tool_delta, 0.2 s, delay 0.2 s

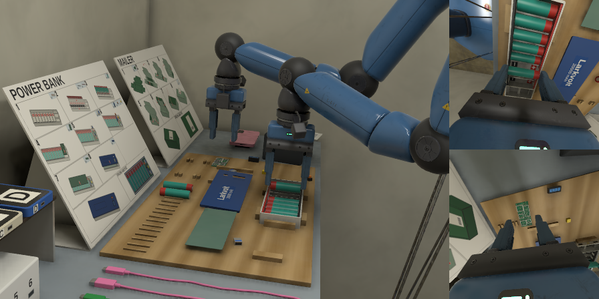R 22 352 1363, 0 100 0, 97 0 -23, 46. L 157 373 1094, 0 100 0, -99 0 17, 64. Base. Camera 435, 2 28 96, 100 -7 0

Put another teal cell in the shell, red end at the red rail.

L500501509500500500496 B500500500
